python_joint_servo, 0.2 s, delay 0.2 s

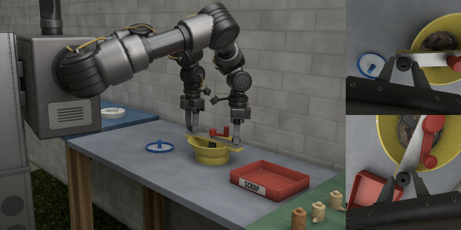R joints 111 10 -136 78 -52 28 -162, 618 -184 105, 0 0 -100, 63 78 0, 39. L joints 101 -1 -109 74 -74 15 165, 563 24 105, 0 0 -100, -2 -100 0, 40. Torso joints 697. Base. Camera -201 -1177 508, 48 84 -24, 87 -49 0
right.servo_j([1.933, 0.181, -2.378, 1.364, -0.901, 0.490, -2.830])
right.gripper.move(0.039)
left.servo_j([1.755, -0.021, -1.907, 1.297, -1.293, 0.268, 2.877])
left.gripper.move(0.040)
torso.move(0.697)
base.move(0.000, 0.000, 0.000)

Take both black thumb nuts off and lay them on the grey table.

right.servo_j([1.872, 0.224, -2.222, 1.329, -1.065, 0.417, -2.163])
left.servo_j([1.816, -0.037, -2.021, 1.337, -1.176, 0.340, 2.180])
